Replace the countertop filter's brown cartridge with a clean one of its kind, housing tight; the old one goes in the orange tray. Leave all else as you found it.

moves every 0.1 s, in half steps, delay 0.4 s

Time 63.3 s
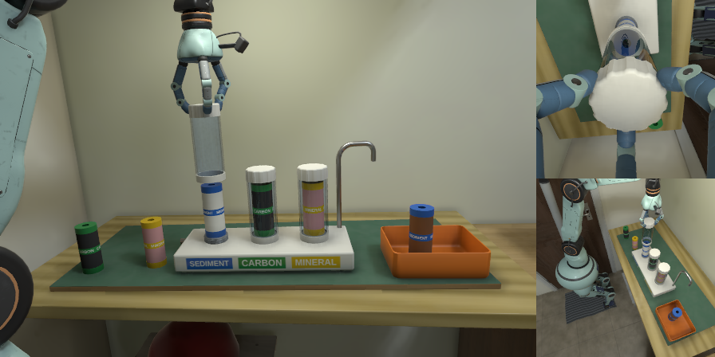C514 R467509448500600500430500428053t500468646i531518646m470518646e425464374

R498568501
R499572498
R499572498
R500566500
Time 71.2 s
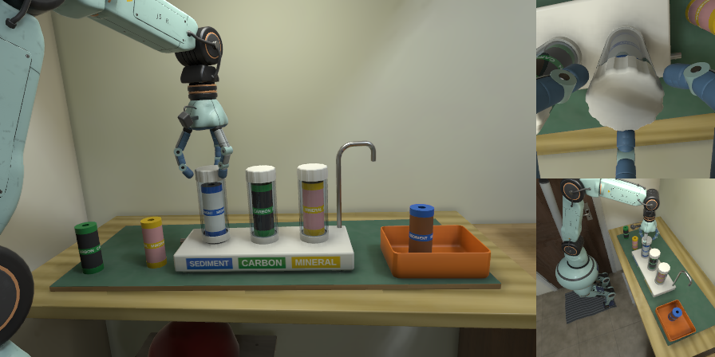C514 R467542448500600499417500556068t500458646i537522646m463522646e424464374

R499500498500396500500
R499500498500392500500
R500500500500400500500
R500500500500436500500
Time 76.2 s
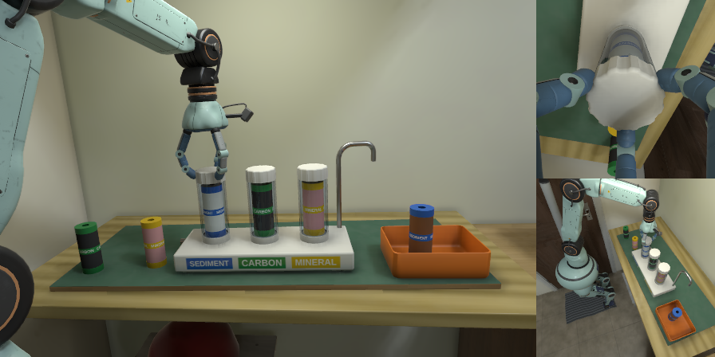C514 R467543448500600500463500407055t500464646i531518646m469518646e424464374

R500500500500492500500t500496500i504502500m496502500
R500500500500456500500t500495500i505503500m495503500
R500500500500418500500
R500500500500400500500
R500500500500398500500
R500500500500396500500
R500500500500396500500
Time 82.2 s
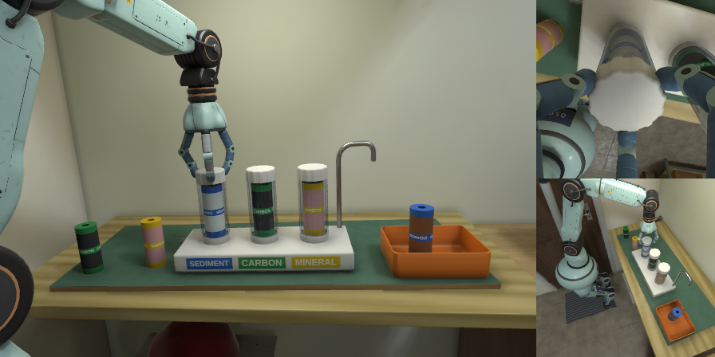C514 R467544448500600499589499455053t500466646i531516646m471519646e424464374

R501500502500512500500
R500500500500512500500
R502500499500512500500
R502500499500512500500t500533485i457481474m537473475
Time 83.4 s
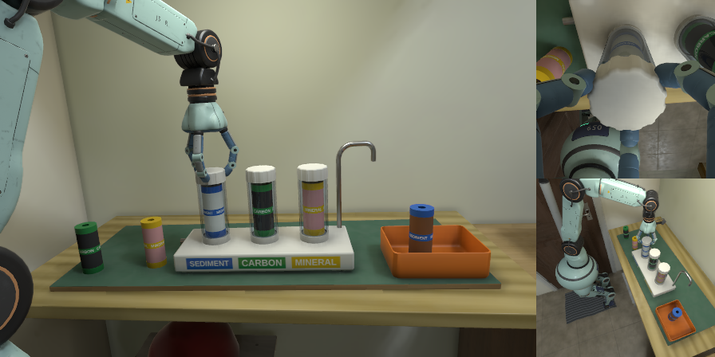C514 R467544448500600500576500435053t500466646i532516646m472519646e424464374

R500500500500496500500t500501500i499500500m501500500
Rt500498500i502501500m499501500
R500496500t500496500i503502500m497502500
R500478500t500490500i508505500m491505500
R500454500t500477500i519513500m478511500
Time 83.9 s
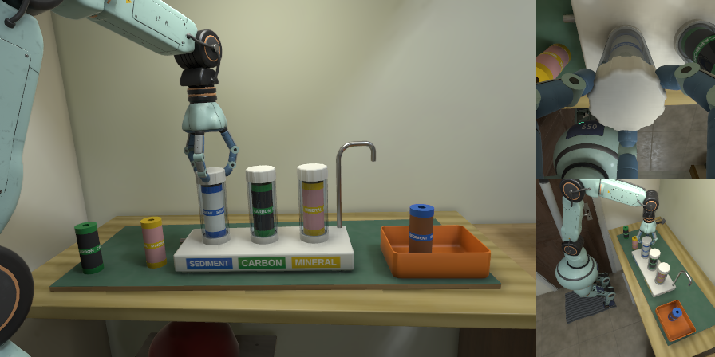C514 R467544448500600500578500437055t500465646i533517647m470520646e424464374

R498436494504498498500t500481500i515511500m482508500
R495428487508492494500m488505500
R488436477514486492500t500497500
R483450468518484491500
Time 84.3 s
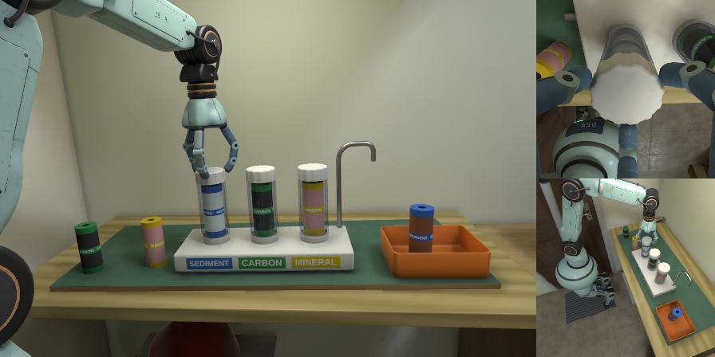C514 R467539447500600500578500437075t500454647i541522647m462524647e423463373

R481464465521482487500
R481472465522480485500
R483478468520482485500
R486482471516484487500
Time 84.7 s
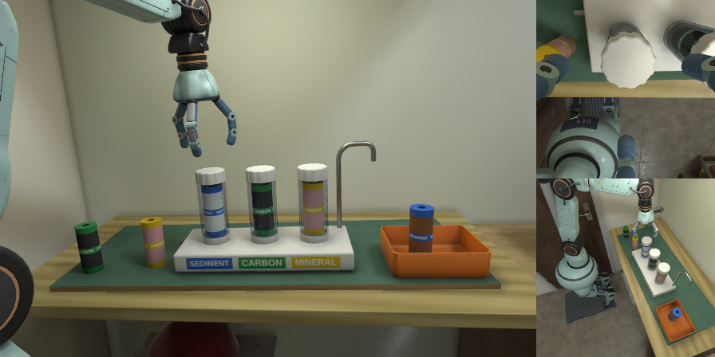C514 R464524442506599512584501445100t500442647i551529647m450529647e417459362

R489488479511488489500
R492492486508492492500
hold
R499500498
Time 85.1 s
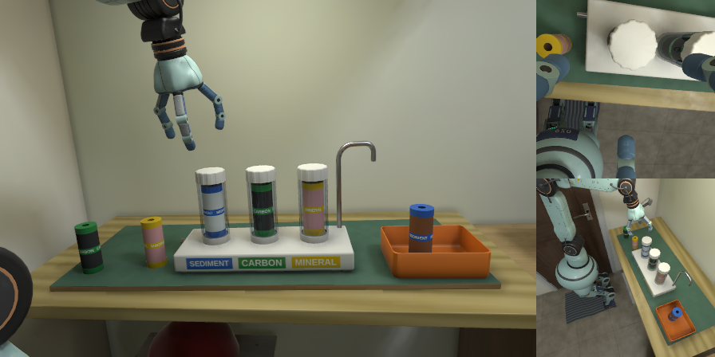C514 R461520436514595527590499457100t500442647i551529647m450529647e408457346

hold
hold
hold
hold
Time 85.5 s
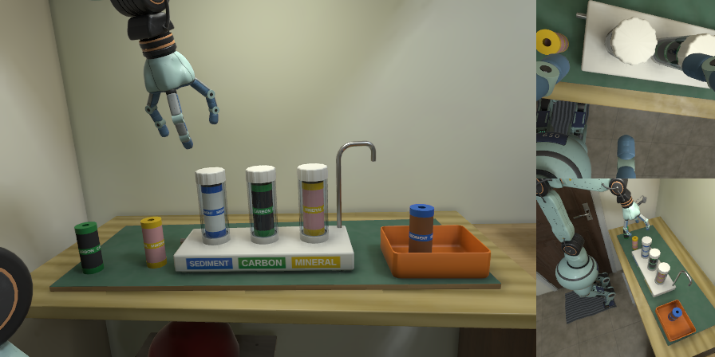C514 R460519435516594530591498459100t500442647i551529647m450529647e405457342

hold
hold
hold
hold
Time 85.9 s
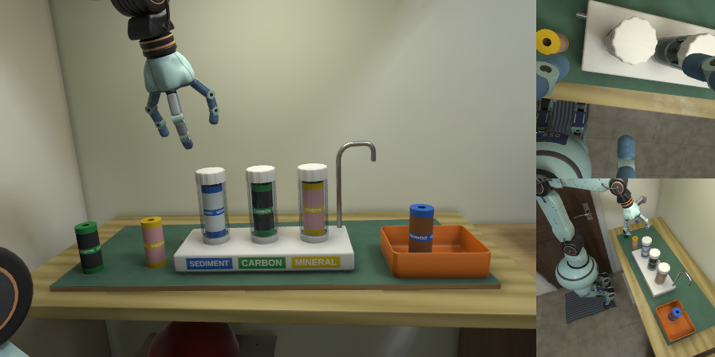C514 R460519435516594530591498459100t500442647i551529647m450529647e405457342

hold
hold
hold
hold
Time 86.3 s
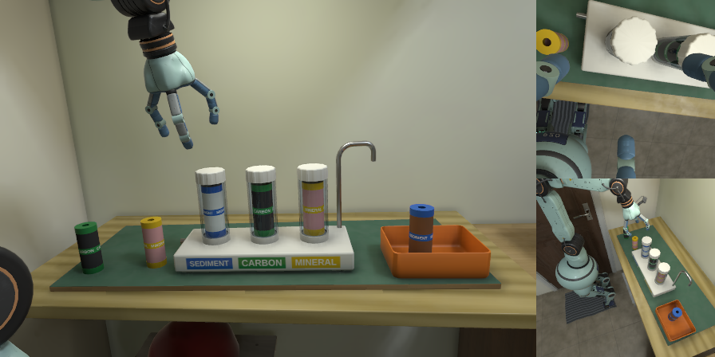C514 R460519435516594530591498459100t500442647i551529647m450529647e405457342

done
